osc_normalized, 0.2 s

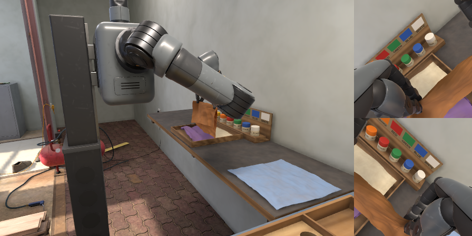R 479 47 1011, -19 -1 -98, 98 9 -19, 0, tips 16 35 122, 24 48 124, 6 47 123, -14 43 56. L 479 224 1011, -16 -1 -99, -98 9 16, 0, tips 17 -39 125, 24 -52 125, 6 -50 125, -14 -43 56. Base. Camera -77 -822 1218, 36 90 -25, 93 -38 -1

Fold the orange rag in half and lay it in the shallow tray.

[0.010, 0.171, -0.007, 0.000, 0.000, 0.000, 1.00, 0.000, 0.000, 0.000, 0.000, 0.000, 0.000, 0.000, 0.000, 0.000, 0.000, 0.000, 0.000, 0.006, 0.172, -0.004, 0.000, 0.000, 0.000, 1.00, 0.000, 0.000, 0.000, 0.000, 0.000, 0.000, 0.000, 0.000, 0.000, 0.000, 0.000, 0.000, 0.000, 0.000, 0.000]
